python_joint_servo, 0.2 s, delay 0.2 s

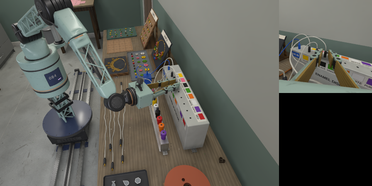R joints 5 63 83 102 74 34, 1059 235 215, 39 91 -12, 92 -39 -1, 26. Torso joints 140. Camera 1434 -450 844, -51 55 -66, 77 63 -7
arm.servo_j([0.082, 1.104, 1.445, 1.772, 1.295, 0.594])
arm.gripper.move(0.026)
torso.move(0.140)

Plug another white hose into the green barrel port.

arm.servo_j([0.151, 1.056, 1.484, 1.666, 1.310, 0.543])
